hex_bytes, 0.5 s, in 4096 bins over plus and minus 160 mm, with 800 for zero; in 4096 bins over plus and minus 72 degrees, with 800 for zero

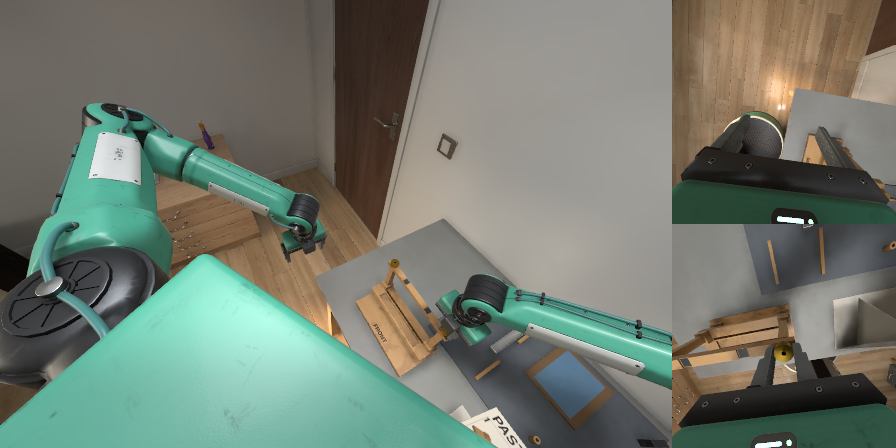R 292 668 195, 0 100 0, 44 0 -90, 26. L -96 622 410, -9 98 15, 89 1 46, 97. Base. Head 32 50. Camera 933, 0 77 64, 100 0 0

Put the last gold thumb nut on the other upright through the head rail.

7FC7FE8117FC7FDDEAFF48008008008008008001F6800800800800800
